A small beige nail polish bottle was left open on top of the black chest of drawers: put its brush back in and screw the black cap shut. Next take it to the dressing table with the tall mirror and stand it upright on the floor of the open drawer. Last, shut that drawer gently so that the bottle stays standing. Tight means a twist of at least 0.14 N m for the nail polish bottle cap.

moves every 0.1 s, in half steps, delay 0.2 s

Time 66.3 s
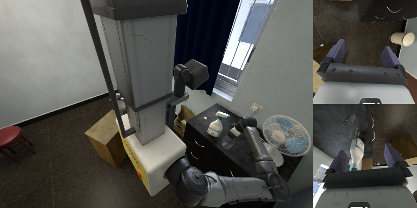C540 R634689385497598521417509445094e625658295 L515690462545589507540487409094e415671454

hold
B500501497
B500503488
B500506475
B500510462
B500513451
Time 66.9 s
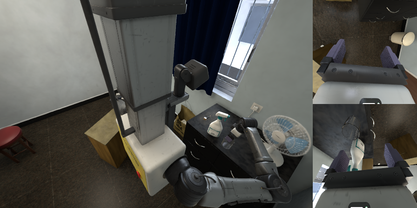C540 R635689383497598521416509447094e624658294 L517690462545589506538487408094e416671456

B499516441
B498518433
B497520426
B496521422
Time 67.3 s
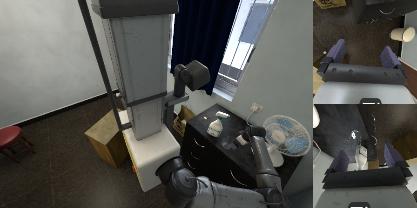C540 R638689365500598521409509460094e615658281 L533690462546589499524487404094e431671469

B494521420
B493520420
B493519422
B492518427
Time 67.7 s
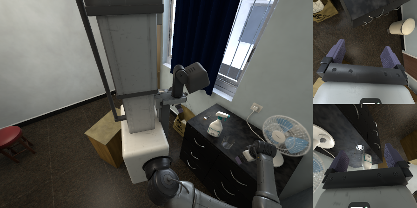C540 R634689335506598521402509485094e589658257 L557690454544589488498487401094e464671489

B491516433
B492514442
B493511451
B494507462
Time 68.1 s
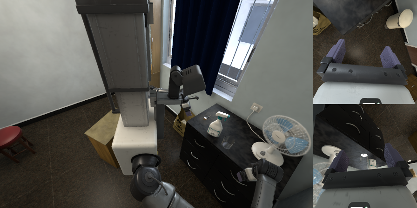C540 R626689314509598519400509503094e570658246 L572690445541589480481487403094e483671495

B496505474
B499503488
hold
hold
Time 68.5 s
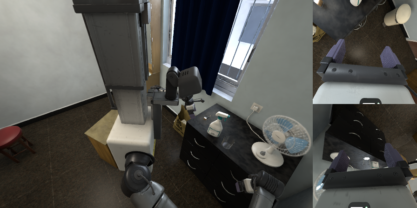C540 R619689302511598518401509513094e554658240 L579690438539589476471487405094e499671497

hold
hold
hold
L510504508500496500460
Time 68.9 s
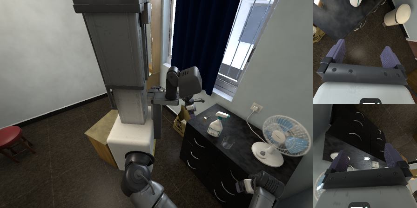C540 R619689302511598518401509512094e555658240 L579690438539589476471487405094e498671497

L521512515502490500460
L539522527503482503460
L557532539503474503500
L574542553503466503463
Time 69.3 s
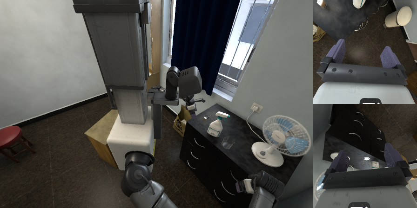C540 R619689302511598518401509513094e555658240 L583693441540590480478488403087e500670497

L585548562505460503500
L592550565505456505500
L594552566507456506500
L594552568507456504500
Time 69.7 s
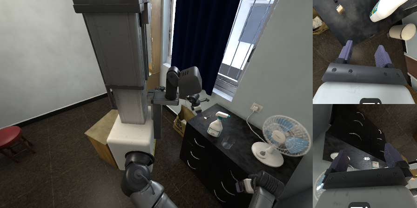C540 R619689302511598518401509513094e555658240 L597701452541591492501490400055e507672495

L590552567507454504500
L590552565507454504500
L587552562507458504500
L576552554505464503500
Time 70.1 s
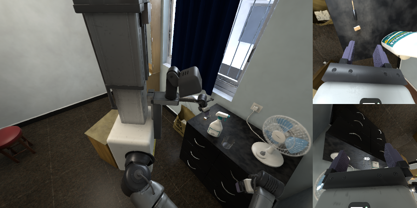C540 R619689302511598518401509513094e555658240 L619713467536593510537496407050e524683484

L560550544504470501500
L541546529504480501500
L523538517504488501500
L511526506
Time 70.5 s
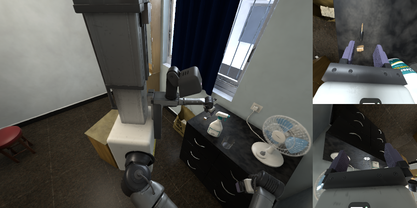C540 R620689302511598518401509513094e555658240 L631722476532593519555499416050e535686477

L503516503
L500508500
hold
hold
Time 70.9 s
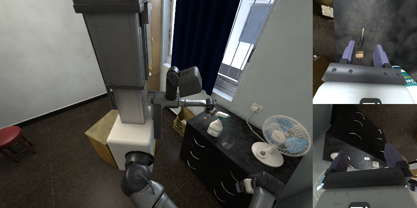C540 R620689302511598518401509513094e555658240 L633727478531593522557500418050e538687473

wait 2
L501512504500498500480
L503524507
L504538511498498500500
L505548513498498500500e504516482
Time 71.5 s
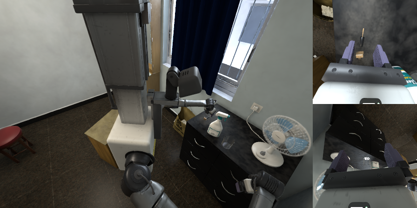C540 R620689302511598518401509513094e555658240 L634728478531593522558500418050e538688473

L505550513500498500500
L503544507
L502528502
L500518502
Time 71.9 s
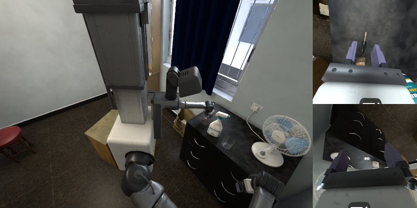C540 R620689302511598518401509513094e555658240 L634737480530593521559500419034e539690470

L500508502500498500500
hold
hold
L502500498
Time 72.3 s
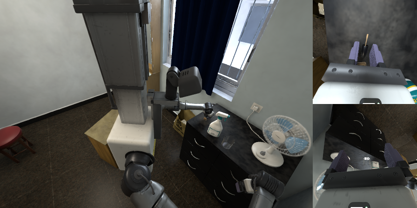C540 R620689302511598518401509513094e555658240 L635742481530593522559500419030e539691469

L502504498
L500508498
L500512500
L500512500
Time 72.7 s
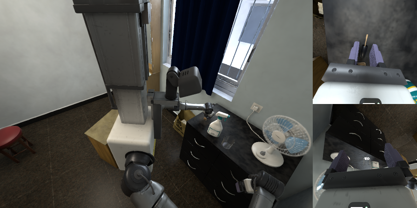C540 R620689302511598518401509513094e555658240 L635742481530593522560500420030e540692468

L500500500
hold
hold
hold
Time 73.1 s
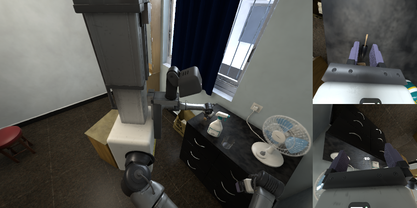C540 R620689302511598518401509513094e555658240 L635743481530593522560500420030e540692468

L500500502
hold
L500500502500500500470
hold
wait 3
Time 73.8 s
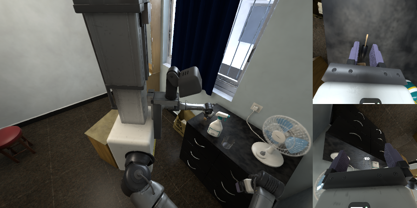C540 R620689302511598518401509513094e555658240 L635743481530593522560500420030e540692468

hold
hold
hold
hold
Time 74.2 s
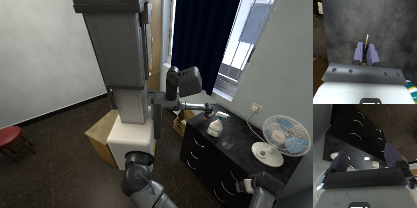C540 R620689302511598518401509513094e555658240 L635743481530593522560500420014e540692468

hold
L504498501
L510496500500502500500
L522494503500508500500
R502500500 L534492503500516500500
L546492506500530498500
L554496504500544498500
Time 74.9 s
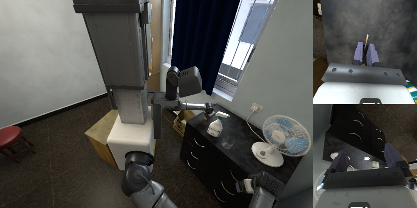C540 R619689302511598518401509513094e555658240 L637742481530593521558500418014e542691467

L558500505500550500500
L556500504500548500500
L544502504500538500500
L528504502502526500500
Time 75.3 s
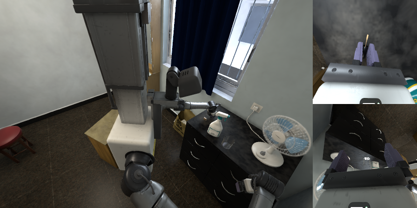C540 R620689302511598518401509513094e555658240 L648742482535593512533499406014e552685463

L512506501
L502506500500504500510
hold
hold
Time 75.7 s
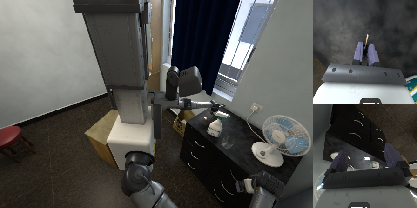C540 R620689302511598518401509513094e555658240 L654742483537593505513500401014e563678455

hold
hold
hold
L500500500500500498500
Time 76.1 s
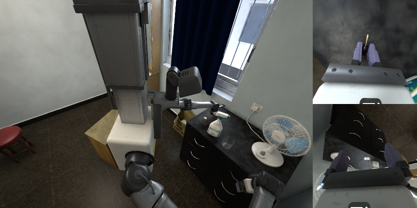C540 R620689302511598518401509513094e555658240 L654743483537593504513499401021e563678455

L502498500502500492500
L500498500504502482500
L498496502505502468500
L496494501505502458500
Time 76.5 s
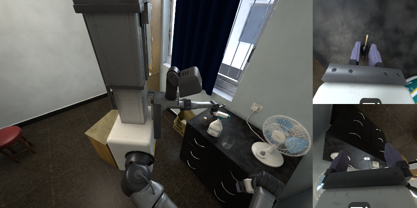C540 R620689302511598518401509513094e555658240 L655742483540591505513500401024e559681458

L498492500504502454500
L498494498504502454500
L498496498504500462500
L498498500504500474476
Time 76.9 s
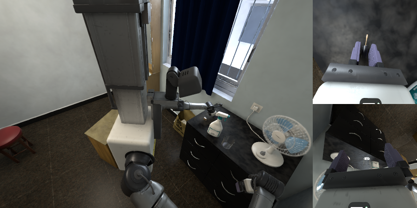C540 R620689302511598518401509513094e555658240 L654741483562578507512500401024e547689465

L500498500501500486500
hold
hold
hold
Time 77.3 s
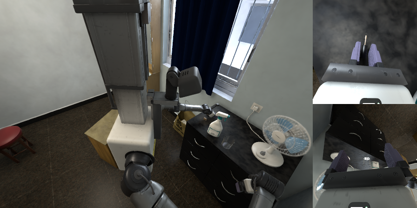C540 R620689302511598518401509513094e555658240 L654740483576564509512500401019e540693467

hold
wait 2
L500494500e499504496
L500486500498498502500
L498476500491494502500
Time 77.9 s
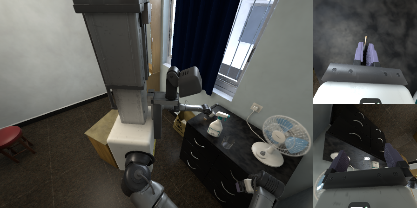C540 R620689302511598518401509513094e555658240 L654740483576564509512500401012e539693467

L494466501481486502500
L490458500469478501500
L487454495460470504500
L485454495452466506500
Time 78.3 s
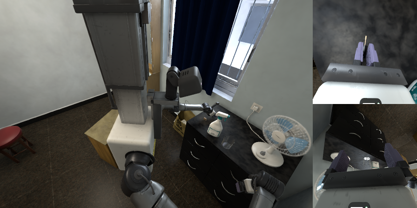C540 R620689302511598518401509513094e555658240 L653736483575565508516494402012e538694467

L483456494445462506500
L479462493446460504500
L475466492448458505500
L469474491447456507500
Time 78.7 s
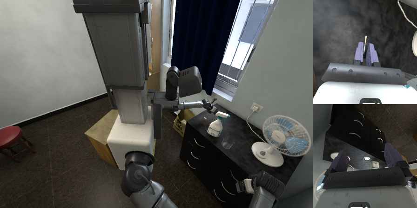C540 R620689302511598518401509513094e555658240 L650726482572570503539463416012e536694469

L467478491447456507500
L465482490449456507500
L463484490449456509500
L461490489449456509500
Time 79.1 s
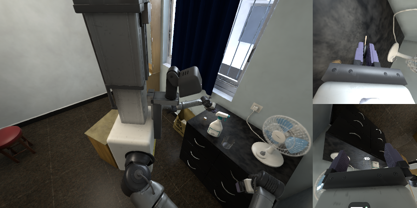C540 R620689302511598518401509513094e555658240 L644720480569573498563439451012e532697468

L461492489449454509500
L461496489449454509500e484532472
L461498489449454509500
L464502488449452509500
